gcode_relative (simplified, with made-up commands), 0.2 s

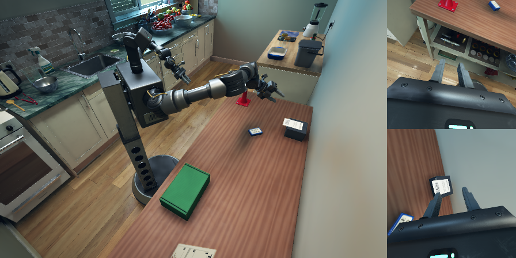R 755 -448 251, 69 -47 -54, 31 -49 82, 50. L 468 193 148, 47 -57 -67, -77 -64 0, 31. Base. Camera -124 -1008 883, 33 64 -69, 87 -49 -4

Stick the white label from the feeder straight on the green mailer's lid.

T1 G91 G1 X-0.9 Y-1.1 Z0.2
T2 G91 G1 X0.5 Y-0.4 Z-0.3
M100 (base) 13.6 0.2 1.5
